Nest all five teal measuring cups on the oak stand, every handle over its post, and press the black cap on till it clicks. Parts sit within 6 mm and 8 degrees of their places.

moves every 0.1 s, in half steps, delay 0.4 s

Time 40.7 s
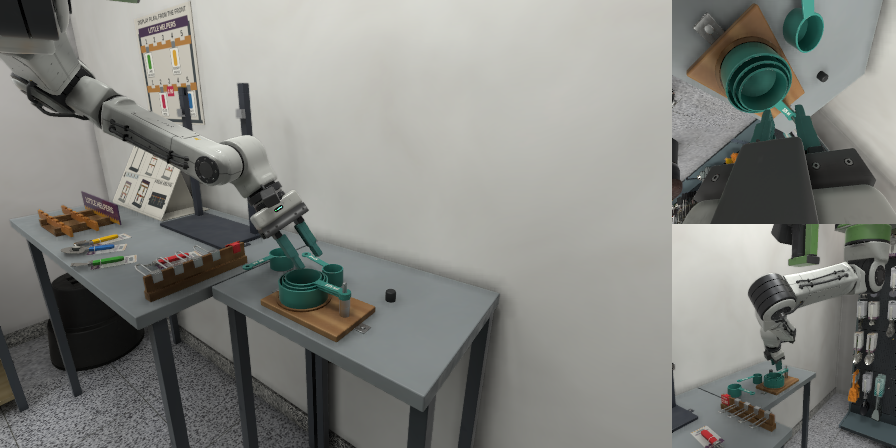C519 R483574415554583489577456547032e373490422

R455498546547530512500e464542444
R455498546545530516500e473542448
R455496546544530520500e478538453
R455496546542532523500e484524467
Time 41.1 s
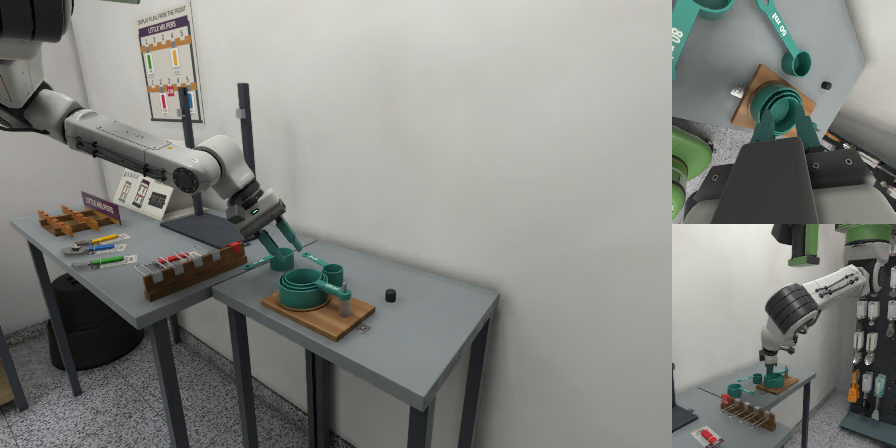C519 R473574425554584507583445510032e361498410

R458494545540532527500e490514478
R461494542537530530500e495504491
R462496540534528531500e497500497
R470504533527524528500e501498503
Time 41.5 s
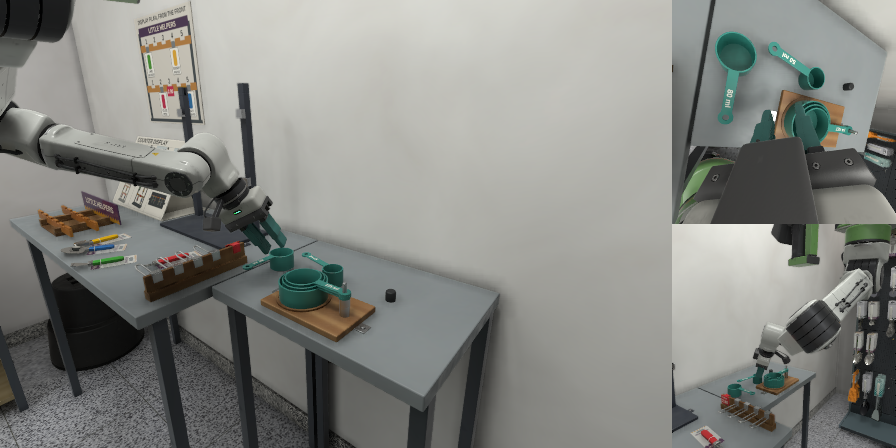C519 R463574435548584524587457474032e355506399

R479512523518518519500e503506499
R488520512510510511500e504522491
R494524504e505530485
R500516500e505522489
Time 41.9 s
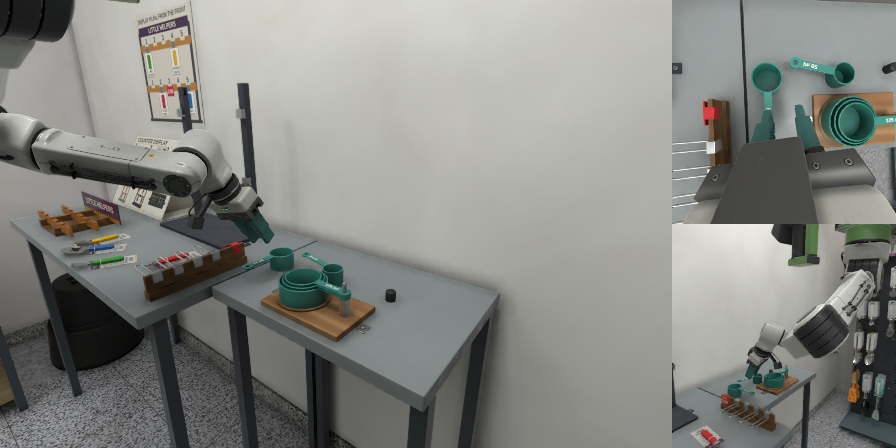C519 R455573444538585537583487446032e353507396

R500506500500500500500e502510495
Re501504498
R500500500
hold
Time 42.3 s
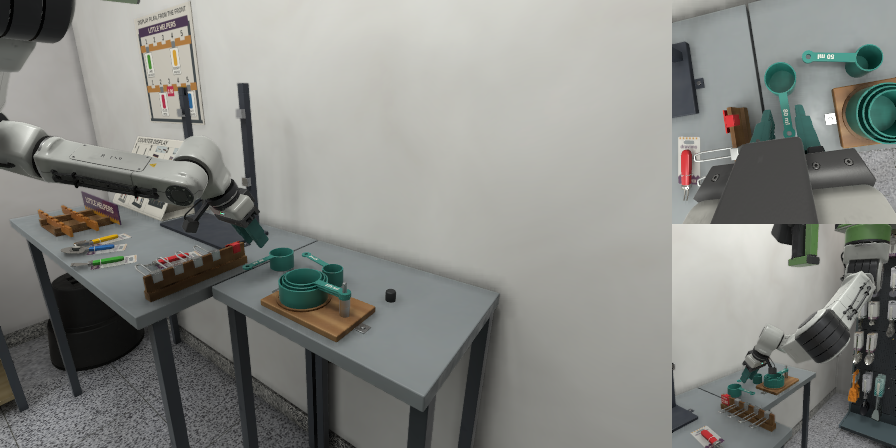C519 R452577447533585542579500439032e354511395

R500500500
hold
hold
R500508500
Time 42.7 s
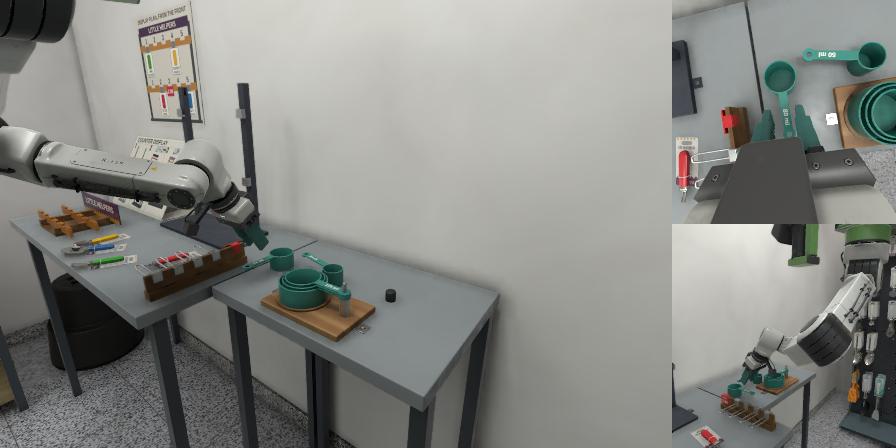C519 R452578447533585542579500439032e354512394

R500518500
R500532500e509534480
R499542497e511552466
R499540497e511544472
R500528500500500500493e508524486
R500516500
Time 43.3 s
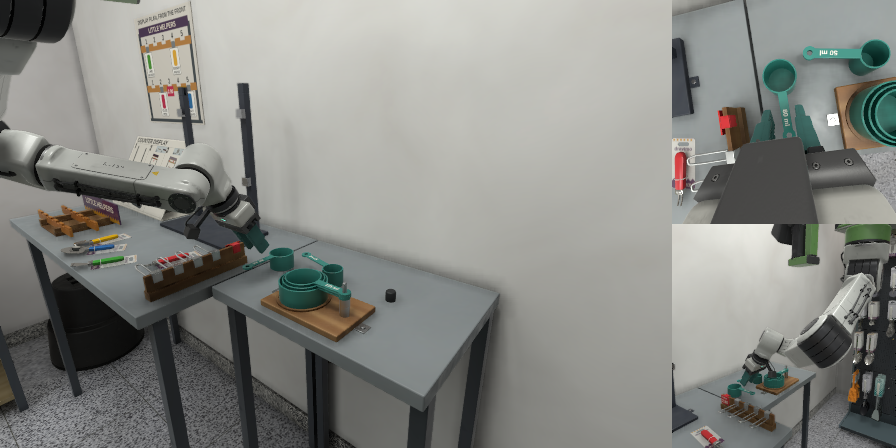C519 R452580448533585542579500439032e355513394

R500506500
hold
hold
R500500500500500500475
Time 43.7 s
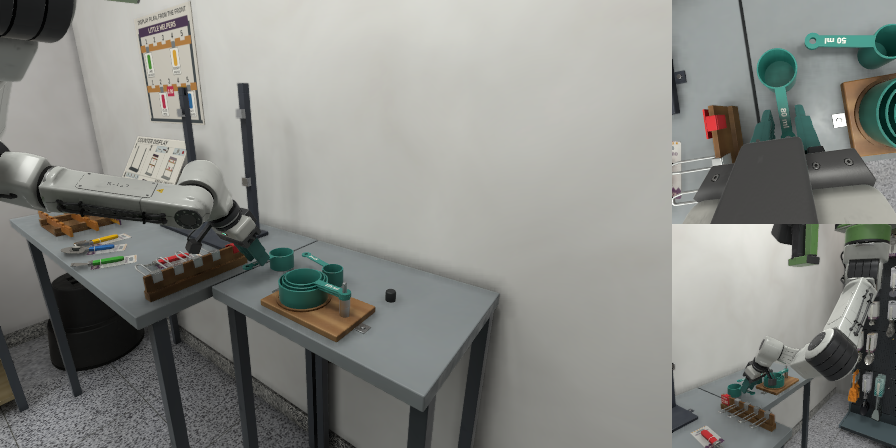C519 R452588447533585542579500439032e357521388

hold
hold
hold
hold
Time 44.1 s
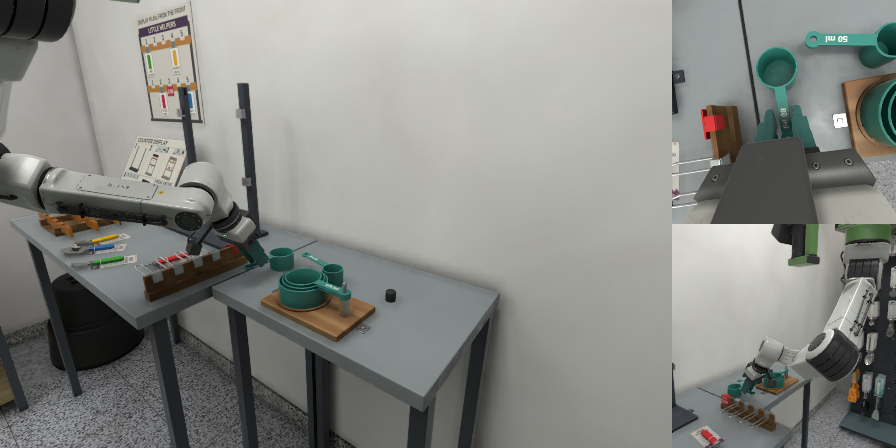C519 R452588447533585542579500439020e357522388

hold
R501490498
R501478498
R507452494499494502500
R514428489496486505500e508486526
R528420477490472507500e532504541
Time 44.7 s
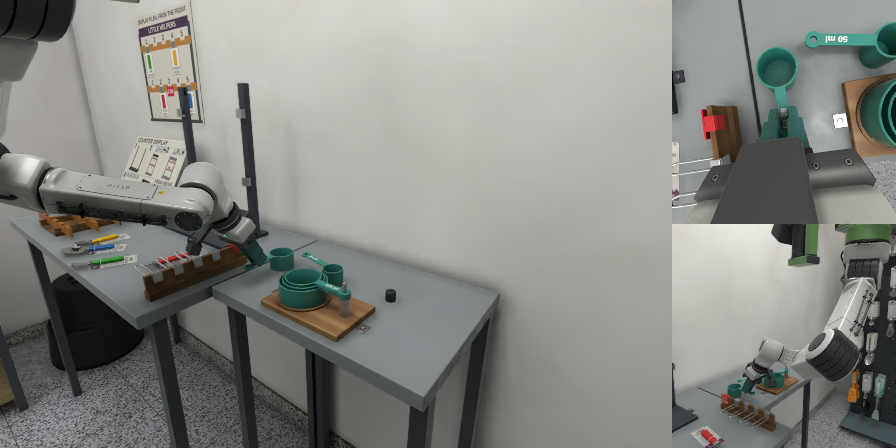C519 R452588447533585542579500439015e357522388

R542428466486458507500
R550452457483448508500
R554476452484444506500e599540558
R555492450485442504500e600518565
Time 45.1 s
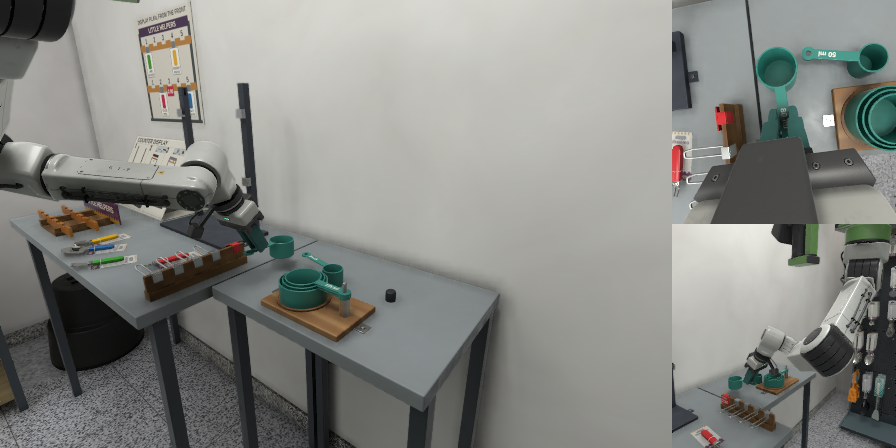C519 R453577446528586542583500445015e357519391

R553498450488442501500e596494570
R553500450493442501500e595486567
R554500448498442499500e601486559
R554500448504442500500e608484553
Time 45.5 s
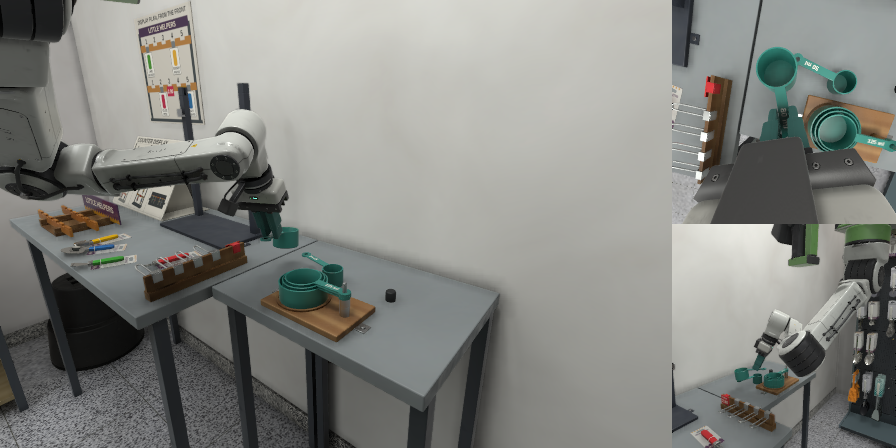C519 R464568436508592538598500479015e373525403

R554500448508444501500e615480547
R554498448509444504500e625452554
R552496447513444506500e637426555
R552496449514446508500e645416543
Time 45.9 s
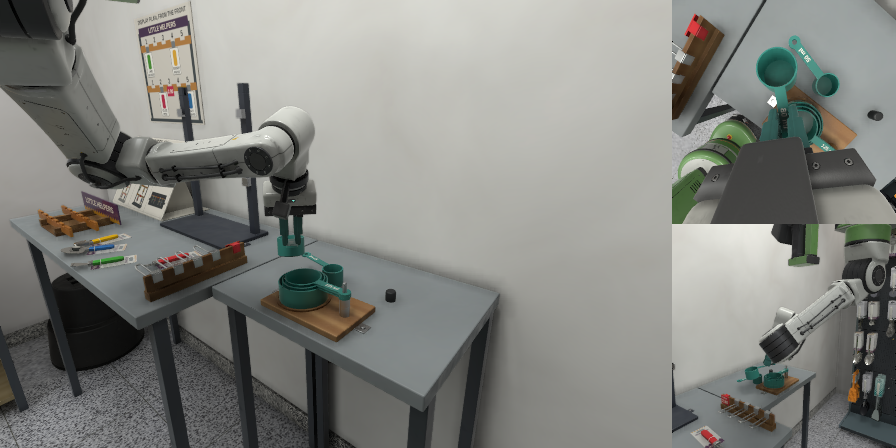C519 R475568426492593535598500522015e393524416

R549498450513448510500e640432519
R540500459511458509500e610452504
R527504470507472508500e576468497
R513510486503484503500e543478497
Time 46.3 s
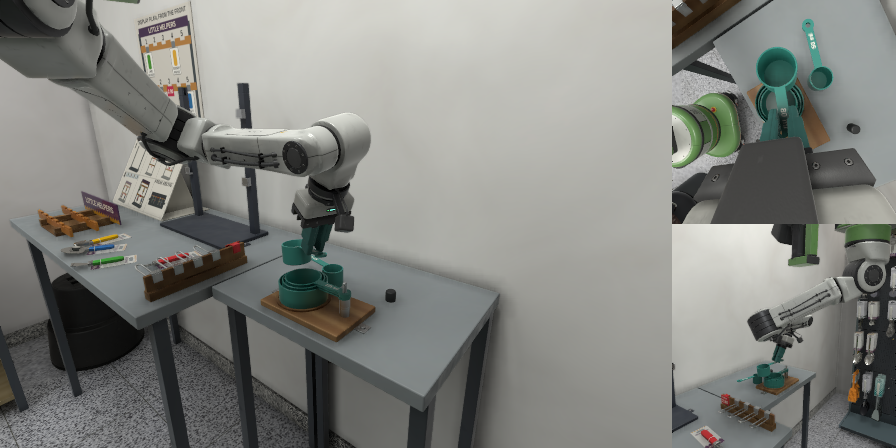C519 R487568415474590536581500559015e420514428

R504516495e520486500
R500514500e510486502
R500508500e510484502
Re508486501
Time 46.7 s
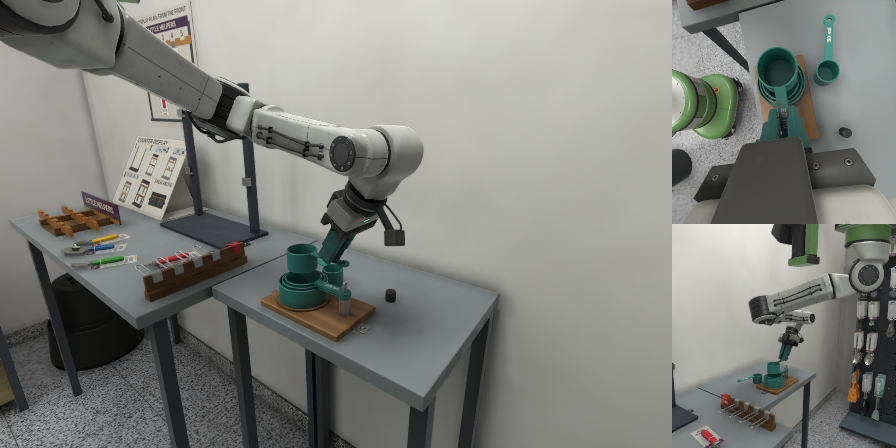C519 R494569407459585533563500578015e444503430

hold
hold
hold
hold
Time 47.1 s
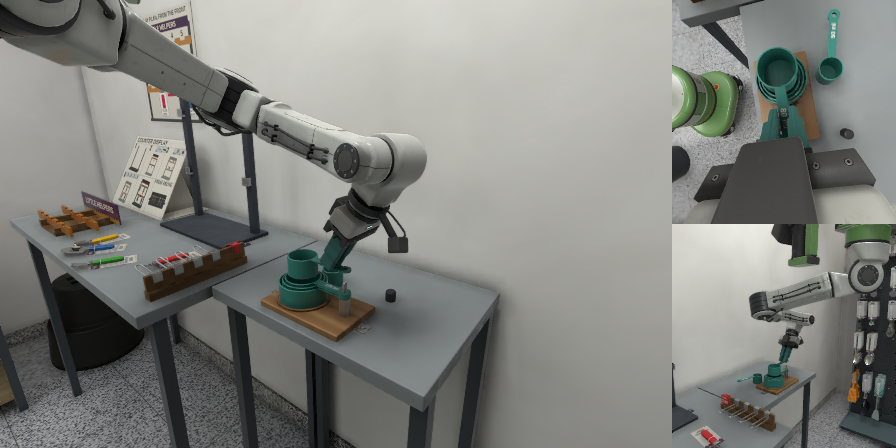C519 R495571407458585532562500579015e447499430

R498500499502500501500e504494500
R498504499e508486501
R500510500e513484501
R500516500e511488500
R501522498e512492499
R501524498e512492499
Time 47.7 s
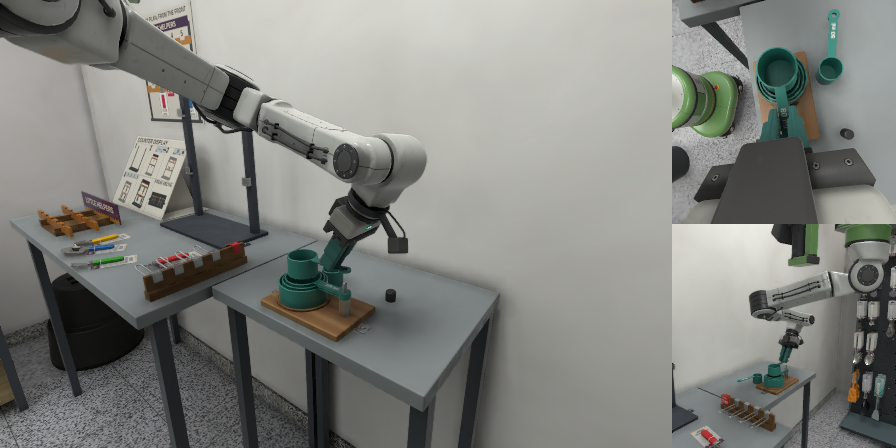C519 R494571407458585533562500579015e448498430

R500524500e512492499
R499522502e509492500
R500520500499500497500e503500499
R501516498497500497500e496504500
